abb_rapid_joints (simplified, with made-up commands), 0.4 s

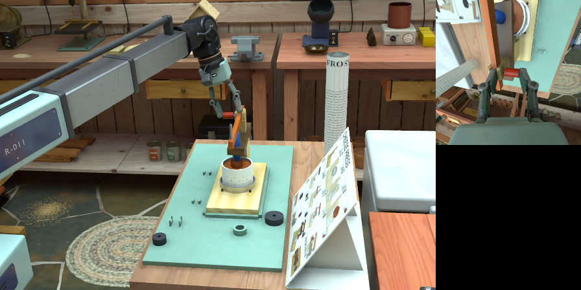R joints 23 94 192 192 -16 -88 -23, 826 -392 919, 0 -29 -96, 0 96 -29, 44. Torso joints 581. Base. Camera -651 -623 1487, 90 16 -41, 16 -99 -5
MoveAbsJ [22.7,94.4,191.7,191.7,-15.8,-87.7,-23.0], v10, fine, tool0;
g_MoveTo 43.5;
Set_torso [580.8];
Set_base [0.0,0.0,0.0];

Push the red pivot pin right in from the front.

MoveAbsJ [21.9,94.1,189.5,189.5,-19.3,-86.4,-22.1], v30, fine, tool0;
g_MoveTo 31.6;
